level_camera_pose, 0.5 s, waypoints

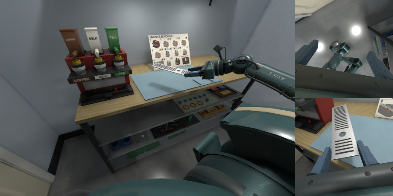R 224 224 512, -74 40 54, 55 -8 83, 57. L -505 179 -53, 1 100 1, 27 -1 96, 110. Base. Head -34 38. Camera 371, 0 62 79, 100 0 0
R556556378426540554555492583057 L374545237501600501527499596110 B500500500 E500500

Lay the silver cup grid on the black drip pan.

R537555368409541502497489599048 E501500
